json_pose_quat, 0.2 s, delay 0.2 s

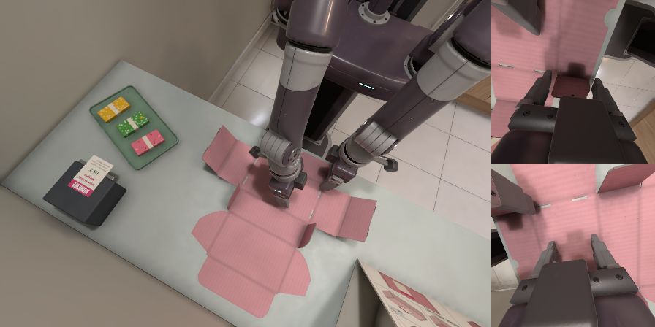R 469 22 868, 0 33 -94, 100 1 0, 66. L 365 102 874, 0 0 -100, -100 -1 0, 80. Base. Camera 687 -45 1488, -35 -12 -93, -47 88 7
{"right": {"position": [0.469, 0.022, 0.868], "rotation": [0.119, -0.693, -0.701, -0.120], "gripper": 0.066}, "left": {"position": [0.365, 0.102, 0.874], "rotation": [0.001, -0.712, 0.702, 0.001], "gripper": 0.080}, "base": [0.000, 0.000, 0.000]}

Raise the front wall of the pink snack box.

{"right": {"position": [0.467, 0.022, 0.859], "rotation": [0.119, -0.694, -0.700, -0.121]}, "left": {"position": [0.375, 0.102, 0.873], "rotation": [0.002, -0.713, 0.701, 0.001]}}
